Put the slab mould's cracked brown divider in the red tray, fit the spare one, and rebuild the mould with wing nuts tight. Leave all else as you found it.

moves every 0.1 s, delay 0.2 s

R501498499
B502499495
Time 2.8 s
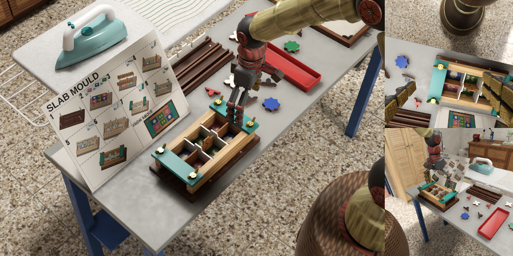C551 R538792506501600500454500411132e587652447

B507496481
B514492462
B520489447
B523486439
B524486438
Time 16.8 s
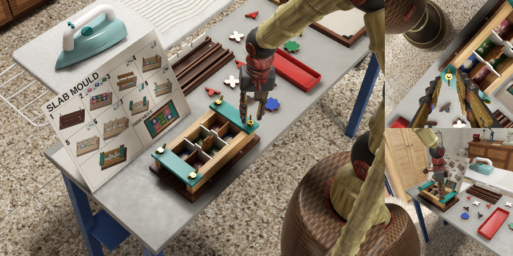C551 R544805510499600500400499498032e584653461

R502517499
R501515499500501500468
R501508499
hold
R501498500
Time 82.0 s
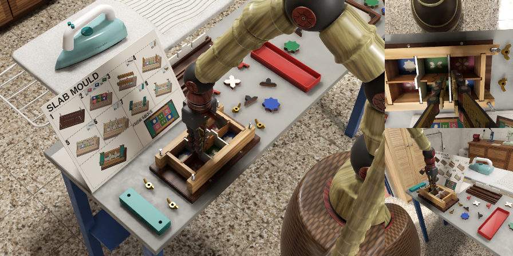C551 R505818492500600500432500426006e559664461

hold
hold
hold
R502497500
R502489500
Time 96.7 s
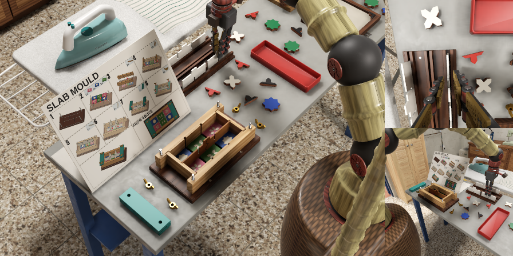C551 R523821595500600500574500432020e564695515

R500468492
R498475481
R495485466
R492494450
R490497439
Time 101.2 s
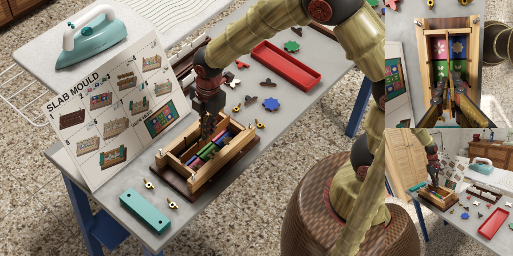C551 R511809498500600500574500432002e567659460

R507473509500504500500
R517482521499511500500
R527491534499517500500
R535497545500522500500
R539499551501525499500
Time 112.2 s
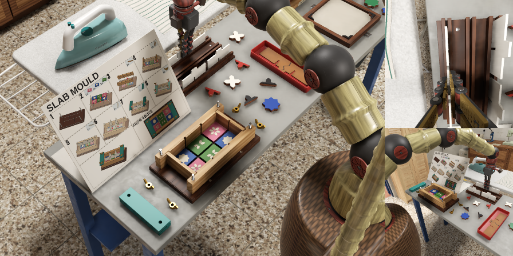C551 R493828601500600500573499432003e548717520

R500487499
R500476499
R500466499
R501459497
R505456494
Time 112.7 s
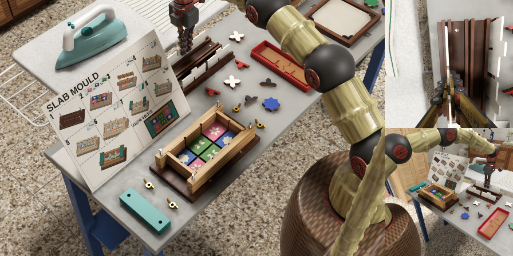C551 R493824601501600500573499432002e548715520

R511461487
R520473476
R530485465
R538491456
R542494450
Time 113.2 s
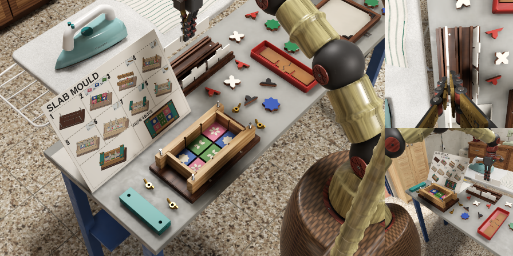C551 R499805594500600501573500432002e555693510

R541496446
R535496443
R527497440
R516497437
R505498434
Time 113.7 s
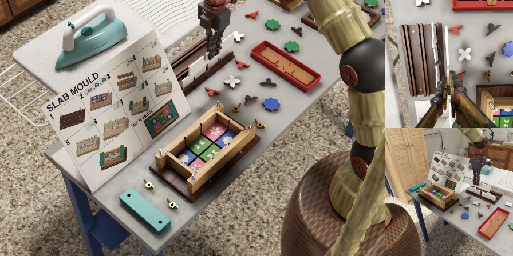C551 R519803567499600501573501432002e568671492

R496498433
R489498433
R485498434
R484499434
R484499436
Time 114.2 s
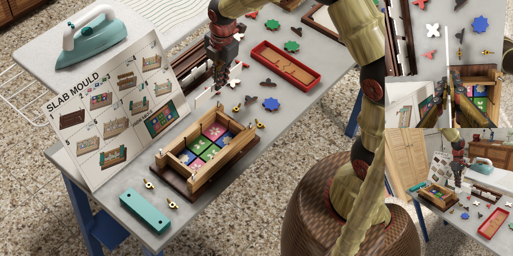C551 R520802536500600501573501432002e570662476

R485498439
R487501448
R490507462
R494514477
R497518490
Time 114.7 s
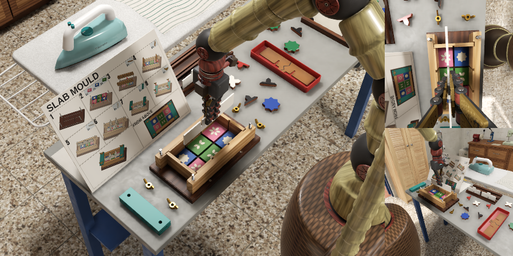C551 R512803502500600501573501432002e569657459

R499516497
R500507500
hold
hold
hold
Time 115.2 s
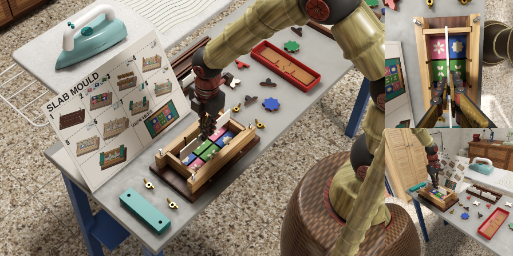C551 R510811498500600500573500432002e566660461

hold
R501499501
R502499502
hold
hold
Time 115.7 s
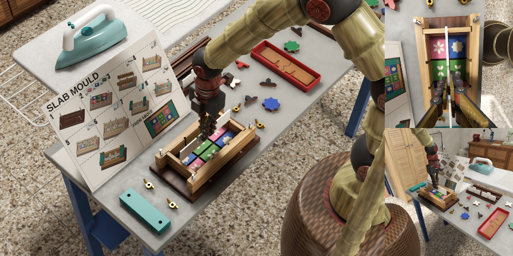C551 R510810498500600500573500432002e566660461

hold
R502499500
R503501499
R503502499
R502502500
R502501500
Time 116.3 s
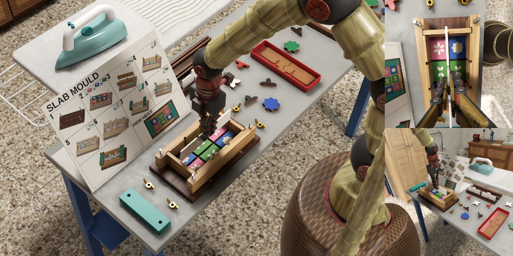C551 R511811498500600500573500432002e566660461

R502502500
R501502500
R501503500
R501504500
R502505500
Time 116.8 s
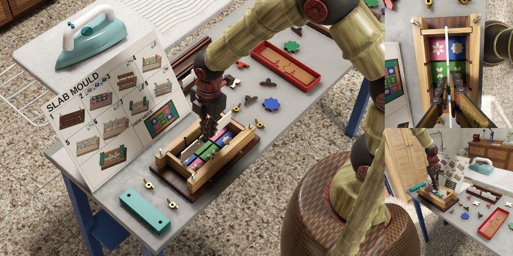C551 R511813498500600500573500432002e565661462

R502504500
R502504500
R502504500
R501504499
R501504499
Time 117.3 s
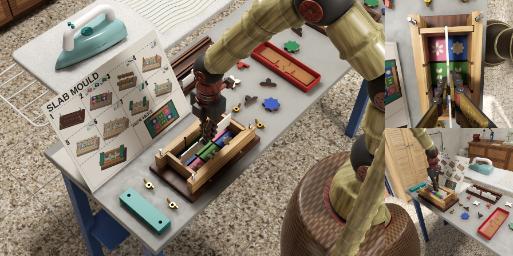C551 R511816498500600500573500432002e563662463

R502504500
R502504500
R502504500
R501505500
R501505500
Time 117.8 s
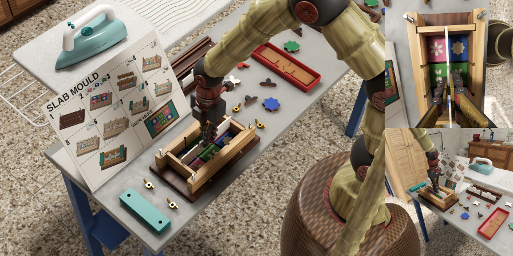C551 R511819498500600500573500432002e562664464

R501504500
R502504500
R502504500
R501504500
R501498500
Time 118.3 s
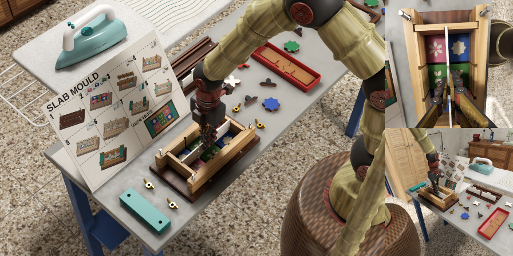C551 R511822498500600500573500432002e560666465

hold
hold
hold
hold
hold
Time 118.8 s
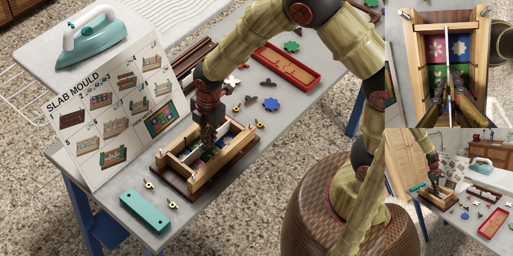C551 R511822498500600500573500432002e560666465

R501500500
R501502500
R501504500
R501504500
R502503500
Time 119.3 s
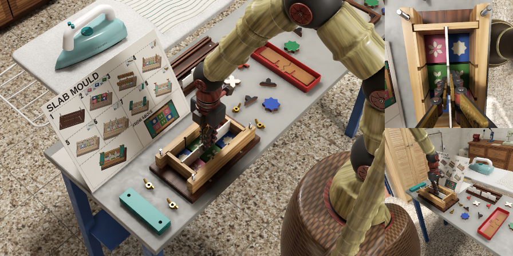C551 R511823498500600500573500432002e559667466

hold
hold
R501498500
hold
hold
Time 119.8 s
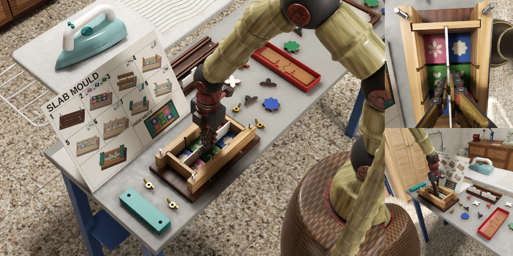C551 R511824498500600500573500432002e559667466

hold
R502498500500500500510
R502499500500500500507
R501499500
hold
hold
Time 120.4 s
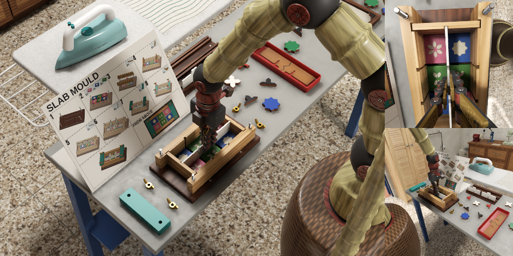C551 R511824498500600500573500432002e559667466

hold
hold
R502488500
R502475500
R502465501
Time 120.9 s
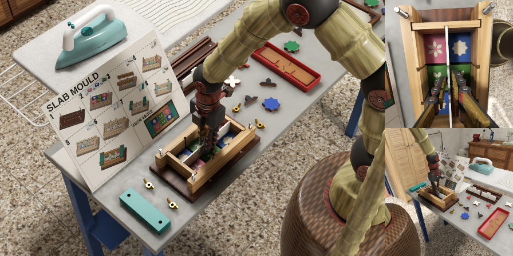C551 R511823498500600500573500432013e559666465

R503462502
R503469513
R503481529
R505493547
R506498561
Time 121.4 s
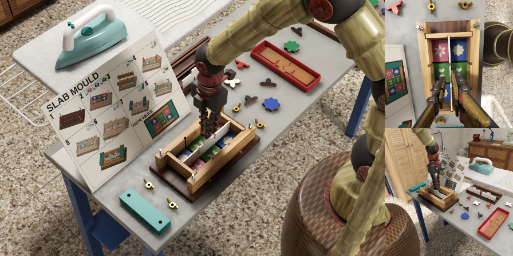C551 R512808501500600500573500432013e567659461

R507499568
R507498570
R504498570
R500499569501499500511
R490499568
